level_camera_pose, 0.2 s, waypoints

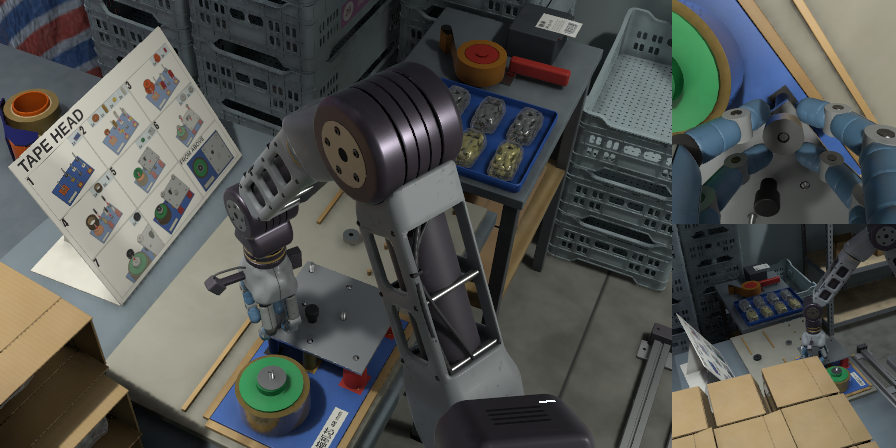R -103 1062 821, -1 100 1, -46 -1 89, 18, tips 18 -17 147, 18 17 147, -18 16 147, -18 -17 146. Base. Camera 1169, 0 72 69, 100 0 0
R474765455499600501454499589018t500500500i500500500m500500500r500500500 B500500500

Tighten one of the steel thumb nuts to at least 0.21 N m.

R474766455499600500416499554018m500501500
